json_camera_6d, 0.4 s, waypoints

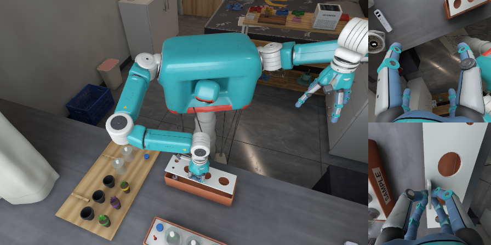R 60 231 905, 1 71 70, 92 -29 28, 4, tips 0 -9 121, 9 0 122, 0 9 122, -10 0 123. L 430 -63 670, 4 68 73, -100 7 -1, 126, tips 0 73 123, 73 0 123, 0 -73 123, -73 0 123. Base. Camera 967, -4 -68 -73
{"right": {"position": [0.060, 0.231, 0.905], "rotation": [-0.399, -0.641, 0.656, 0.917, -0.286, 0.279], "gripper": 0.004, "thumb": [0.000, -0.009, 0.121], "index": [0.009, 0.000, 0.122], "middle": [0.000, 0.009, 0.122], "ring": [-0.010, 0.000, 0.123]}, "left": {"position": [0.430, -0.063, 0.670], "rotation": [0.059, 0.731, -0.680, -0.997, 0.072, -0.009], "gripper": 0.126, "thumb": [0.000, 0.073, 0.123], "index": [0.073, 0.000, 0.123], "middle": [0.000, -0.073, 0.123], "ring": [-0.073, 0.000, 0.123]}, "base": [0.000, 0.000, 0.000]}

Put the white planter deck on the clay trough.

{"right": {"position": [0.059, 0.233, 0.910], "rotation": [-0.394, -0.648, 0.652, 0.919, -0.300, 0.258], "gripper": 0.000, "thumb": [0.000, 0.019, 0.097], "index": [-0.028, 0.001, 0.083], "middle": [0.000, -0.031, 0.078], "ring": [0.029, 0.001, 0.079]}, "left": {"position": [0.430, -0.063, 0.670], "rotation": [0.059, 0.731, -0.680, -0.997, 0.072, -0.009], "gripper": 0.126, "thumb": [0.000, 0.073, 0.123], "index": [0.073, 0.000, 0.123], "middle": [0.000, -0.073, 0.123], "ring": [-0.073, 0.000, 0.123]}, "base": [0.000, 0.000, 0.000]}
